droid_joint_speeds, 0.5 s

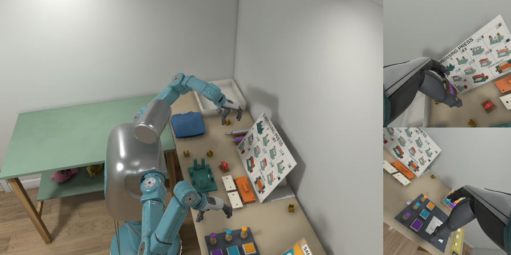R joints -60 79 135 116 104 -109 19, 320 -469 317, 0 0 -100, 100 0 0, 96, tips 15 -12 123, 21 106 124, 4 106 125. L joints 142 14 -88 82 88 -98 76, 555 48 348, 0 0 -100, -98 -19 0, 72, tips 15 -3 126, 24 -88 126, 6 -91 125. Torso joints 175. Base. Camera 107 -1194 1423, 14 75 -65, 98 -22 -3

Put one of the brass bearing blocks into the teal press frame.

[0.00, 0.00, 0.00, 0.00, 0.00, 0.00, 0.00, 0.00, 0.000, 0.000, 0.000, 0.000, 0.000, 0.000, 0.000, 0.000, 0.000, -0.11, 0.27, -0.26, 0.23, -0.13, -0.11, 0.53, 0.57, 0.000, -0.029, 0.000, 0.000, 0.025, 0.000, 0.000, 0.024, 0.000, 0.000, 0.000, 0.000, 0.000]
